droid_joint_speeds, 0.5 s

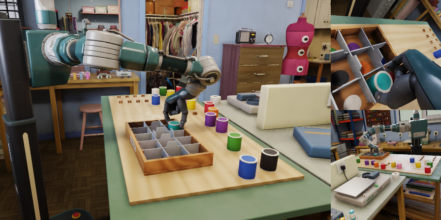R joints 62 99 -75 82 128 -97 -118, 294 -518 69, -2 0 -100, -18 98 1, 25, tips 16 19 124, 16 74 125, 6 45 62, -10 43 56, -22 41 51. Torso joints 687. Base. Camera -282 -1132 369, 63 72 -29, 76 -65 1

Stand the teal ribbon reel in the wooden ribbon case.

[0.00, 0.01, 0.00, 0.01, 0.00, 0.01, 0.00, 0.70, -0.003, -0.044, 0.008, -0.004, 0.044, 0.010, 0.000, 0.000, 0.000, 0.000, 0.000, 0.000, 0.000, 0.000, 0.000, 0.000, 0.000, 0.000, 0.000]
